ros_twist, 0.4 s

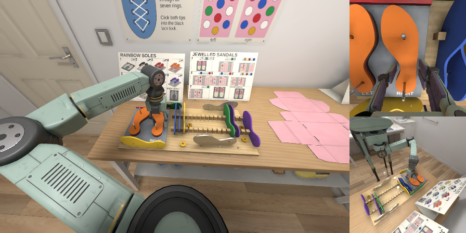R 638 105 53, 0 0 -100, 1 -100 0, 53. Base. Head 3 45. Camera 237 4 497, 71 4 -71, 5 -100 0

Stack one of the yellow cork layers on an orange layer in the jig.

twist: {linear: {x: -0.008, y: 0.007, z: 0.159}, angular: {x: 0.00, y: 0.00, z: 0.09}}
gripper: {position: 0.013}
cmd_vel: {linear: {x: 0.000, y: 0.000}, angular: {z: 0.000}}
head: {pan: 0.00, tilt: 0.00}
